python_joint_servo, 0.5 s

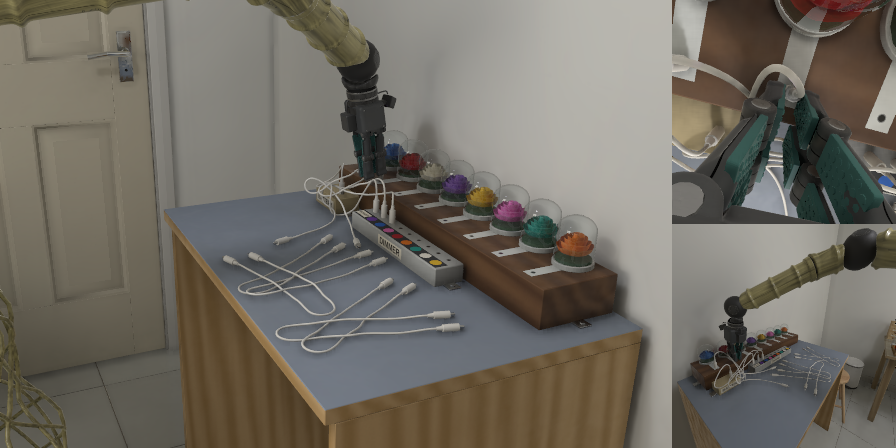R joints 101 -2 51 63 -67 -55 45, 909 157 105, 17 3 -99, 21 -98 0, 11. Torso joints 713. Base. Camera 460 -1414 591, 22 91 -35, 97 -23 1
arm.servo_j([1.767, -0.030, 0.889, 1.100, -1.169, -0.961, 0.789])
arm.gripper.move(0.011)
torso.move(0.713)
base.move(0.000, 0.000, 0.000)

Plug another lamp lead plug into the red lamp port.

arm.servo_j([1.752, -0.036, 0.900, 1.071, -1.137, -1.005, 0.755])
arm.gripper.move(0.000)
